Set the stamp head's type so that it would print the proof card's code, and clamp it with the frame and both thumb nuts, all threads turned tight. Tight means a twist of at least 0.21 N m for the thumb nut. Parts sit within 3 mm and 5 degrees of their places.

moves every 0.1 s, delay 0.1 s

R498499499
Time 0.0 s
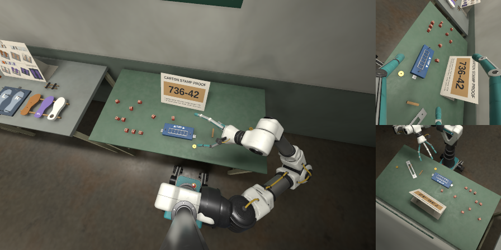C568 R518670314441566546531467589175t500404700i583548700m417548700e627676262

R498498499t500506500i495497500m505497500
R498497499t500512500i490494500m510494500
R498496499t500512500i490494500m510494500
Rt500511500i491495500m509495500
Rt500511500i490495500m510495500
Rt500511500i490495500m510495500
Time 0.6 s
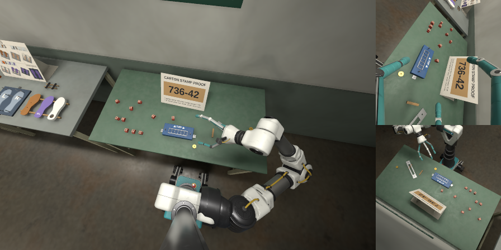C568 R518669314441566546531467589149t500420700i570540700m430540700e627675262

Rt500511500i491495500m509495500
Rt500511500i491494500m509494500
Rt500511500i491494500m509494500
Rt500511500i490494500m510494500
R498498499t500511500i490494500m510494500
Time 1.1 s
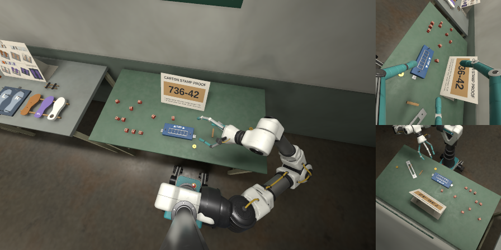C568 R518669314441566546531467589113t500438700i555532700m445532700e627675262

R497498499t500511500i490494500m510494500
Rt500511500i490494500m510494500
Rt500512500i490494500m510494500
Rt500512500i490494500m510494500
Rt500512500i489494500m511494500
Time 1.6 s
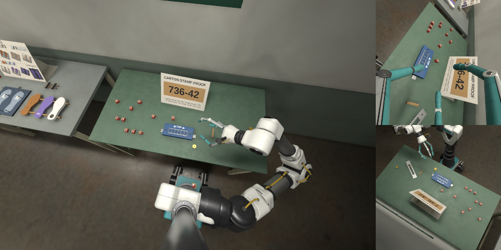C568 R518669314441566546531467589077t500456700i539522700m461522700e627675262

Rt500512500i489494500m511494500
Rt500512500i489494500m511494500
Rt500506500i495497500m505497500
R498496499t500504500i495497500m505497500
R498490498t500505499i494497499m506497499e500495494
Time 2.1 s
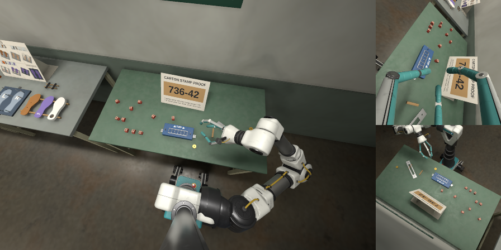C568 R518669314441566546531467589044t500473700i525515700m475515700e627675262

R498482498t500501500i499499500m501499500e499488493
R498474498501500500500t500501500i499499500m501499500e499481491
R498468498t500499500e498476494
R498470499e498477493
R498470500e498476493
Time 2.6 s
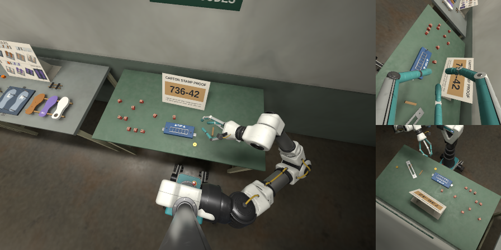C568 R519666320440566546531466589038t500475699i522512700m478512700e628676268

R498474499e499477490
R499473499e500477491
R499476499e500479491
R499478500e500481491
R498477500e500480492
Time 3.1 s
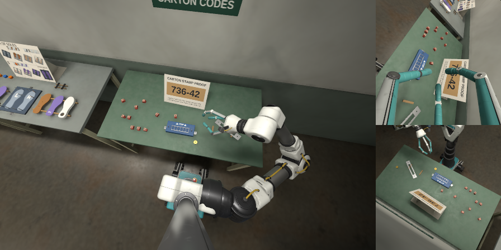C568 R521666326440566546531466589038t500475699i522512700m478512700e628676273

R498477500e500480492
R498477499e500479492
R498478499e500480492
R498478499e500480492
R498476500e500479493
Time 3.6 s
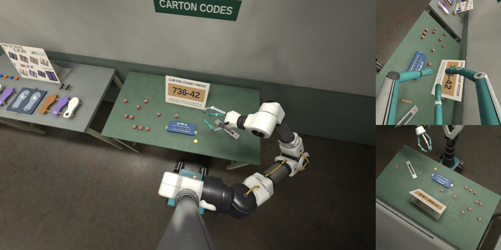C568 R522666331441566546531466589038t500475699i522512700m478512700e629676276

R499476500e500478493
R499477500e501479493
R499481499e501482492
R498487499499500500500e501487491
hold
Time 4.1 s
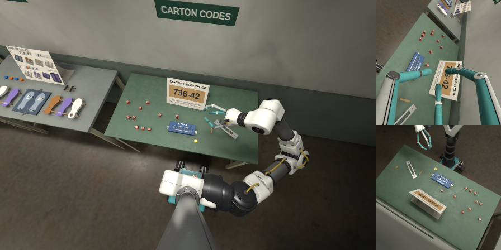C568 R523667334441566546531466589038t500475699i522512700m478512700e629676278

hold
hold
R499499500
hold
hold
B500501500
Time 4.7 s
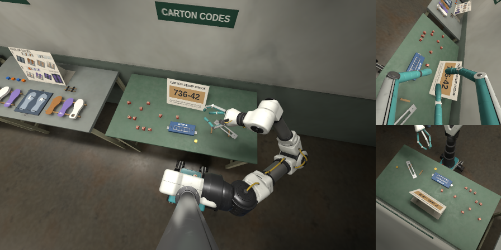C568 R523669335440566545531467589038t500475699i522512700m478512700e629677278

B501506502
B502515506
B504526509
B505536513
B507544516
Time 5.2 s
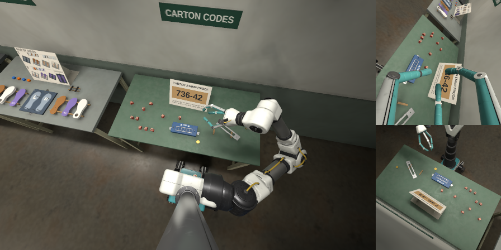C568 R520669336440566546532467589038t500475699i522512700m478512700e626677279

B508551519
B509558521
B509563523
B509567524
B509570526
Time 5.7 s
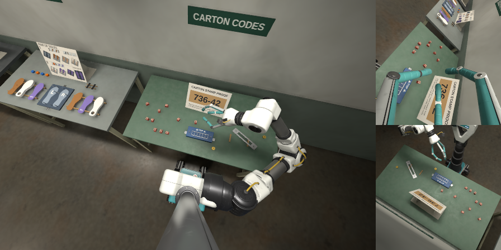C568 R520669335440566546531467589038t500475699i522512700m478512700e629677278

B510572527
B510571526
B510570525
B509567525
B509563524
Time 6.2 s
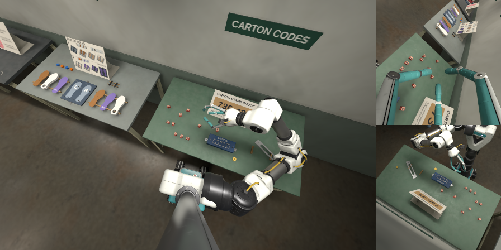C568 R522669335441566545531467589038t500475699i522512700m478512700e632677276

B508557521
B507551518
B506543516
B505534513
B504524509
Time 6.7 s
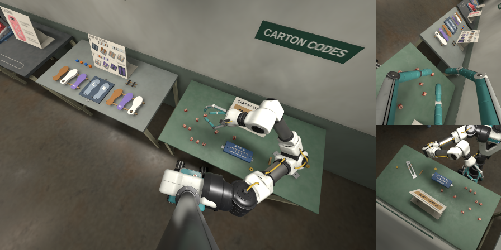C568 R525669334441566545531467589038t500475699i522512700m478512700e633677275

B502515505
hold
hold
hold
hold
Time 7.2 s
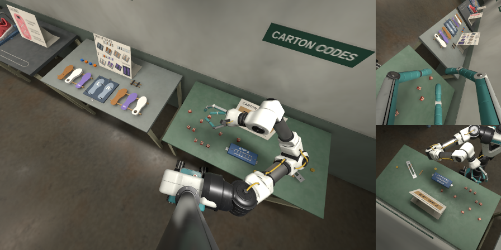C568 R525669334441566546531467589038t500475699i522512700m478512700e631677276

hold
hold
hold
hold
hold
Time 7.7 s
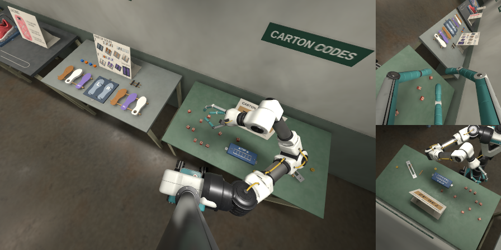C568 R523669335440566546531467589038t500475699i522512700m478512700e629677278

hold
R496504503498502501500
R494511509496504502500
R490523519491510503500
R487533528486515504500
R483542536480523503500
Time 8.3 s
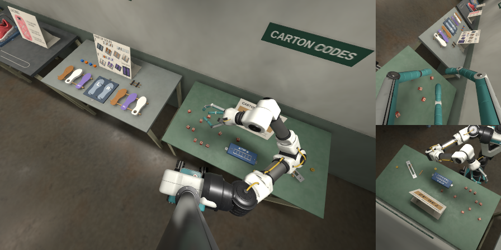C568 R522672337441567545536471589038t500475699i522512700m478512700e628679279

R481547540476528502500
R480549541474534501500
R479549541474538500500
R479548540476541499500
R480546539477543498500
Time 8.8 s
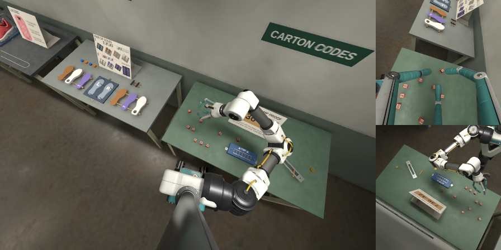C568 R516692353456579541568500573038t500475699i522512700m478512700e617681294

R481545538480544499500
R481545537483545500500e453510533
R481546536486546502500
R482546536488547504500
R483547536491548507500
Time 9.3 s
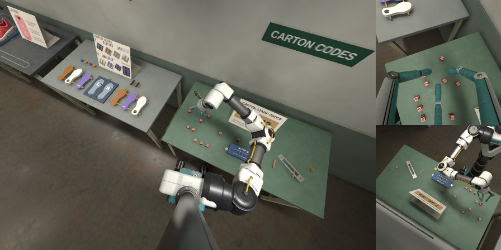C568 R511712368480591536597514518038t500475699i522512700m478512700e598683309

R484548536492547509500
R484550537491546510500
R484551537488545510500e456525508
R484552538484545508500
R485554537481543505500
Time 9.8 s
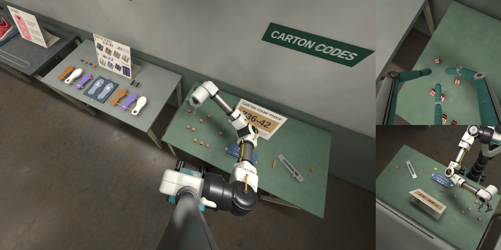C568 R505732383491595530585523452038t500475699i522512700m478512700e582692315

R486555535480541502500
R487556531480537500500
R489552523484531498500
R492545516489524498500
R495535508495517498500
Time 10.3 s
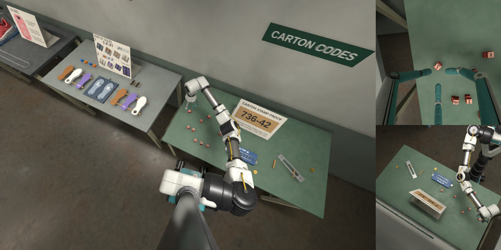C568 R501755395498600505544505411038t500475699i522512700m478512700e556692321

R498525504498511499500
R499515500
R500507500
hold
hold
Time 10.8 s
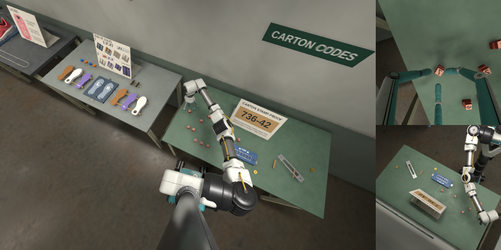C568 R501766397500600499529499404038t500475699i522512700m478512700e549691322

hold
R500506496501500500500
R500513493
R500518493501501500500
R500517496
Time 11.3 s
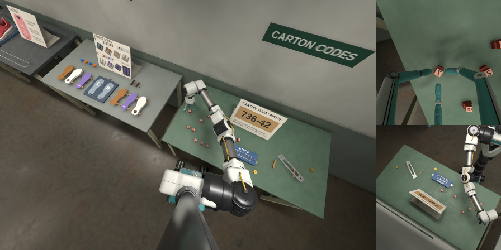C568 R501769396500600500529500404038t500475699i522512700m478512700e550693321

R499515498
R499512499
R498509499
R499506499
hold
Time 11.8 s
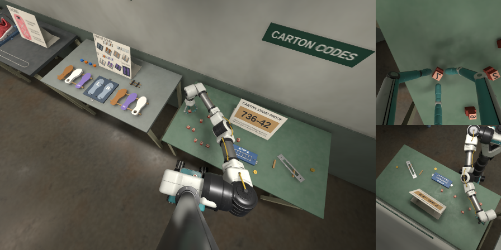C568 R501774396500600501528501404038t500475699i522512700m478512700e549696320

hold
hold
R499499499
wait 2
Rt500505500i495497500m505497500
Rt500511500i490495500m510495500
Rt500507500i494497500m506497500
Rt500504499i493497498m507497498
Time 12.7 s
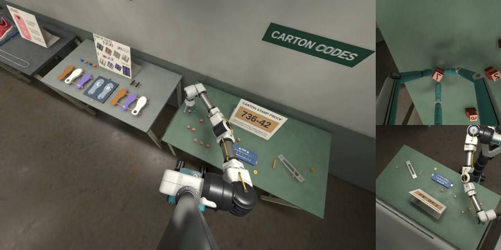C568 R501775396500600501528501404028t500480699i518510700m482510700e549696320

Rt500507498i489494496m511494496
Rt500510496i486492494m514492494
R499494499i487493495m513493495
R499486499
R505476494501499501500t500504500i486496496m514495496e515503498
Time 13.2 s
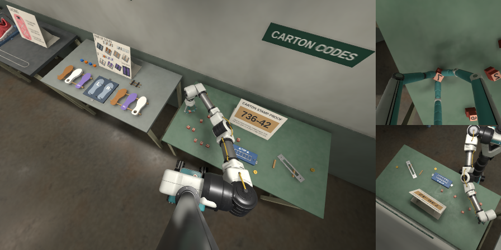C568 R501775396500600501529501404016t500488697i514506698m486506698e549696320

R516468484503497501500t500503500m515496496e535512492
R530468471506495501500i485497496
R543474459509493501500m515497495
R550482451512492501500
R553489447514491501500i485497495
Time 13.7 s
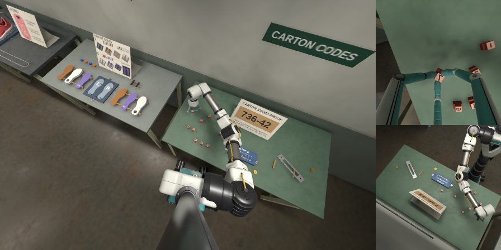C568 R509764389499600507533507406015t500489698i514506699m486506699e566701315

R553492445515490500500e582522443
R553494445515489499500i484497495
R552495446513489497500t500502499m515497495
R551495447510489495500i484498495
R551494448507489493500m515498495
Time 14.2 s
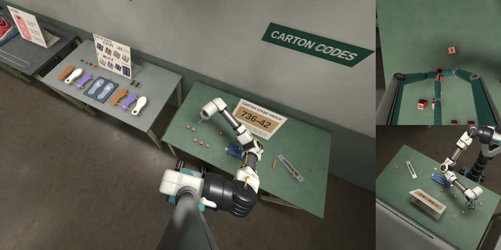C568 R530761370497596528545526415015t500489698i514506699m486506699e598710293

R551494449503489492500
R551493450500489492500t500501500
R551494451497489492500i485498495m516498495
R551494451497489491500
R551494451496488491500
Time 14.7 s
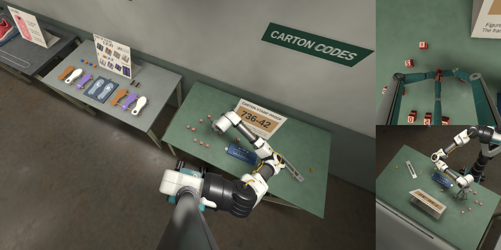C568 R551759350501594533560526425015t500489698i514507699m486507699e620704272

R551494451496488491500m516498495
R552493451495488491500i484498495
R552493451494489492500t500500499
R552493452491489493500i484499495m516498495
R552493453488489495500t500499500
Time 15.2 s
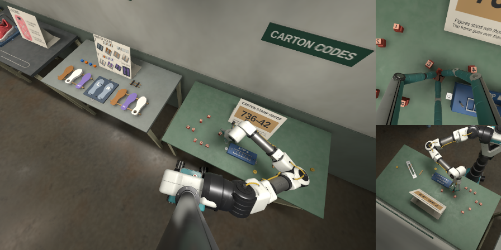C568 R573757331508595529575514435015t500489697i514507699m486507699e634690251

R552493454486489498500t500505499i487494495m513494495
R553493454485490500500
R554493453485491503500
R554494453486491504500t500504499
R554496453488491505500i487496496
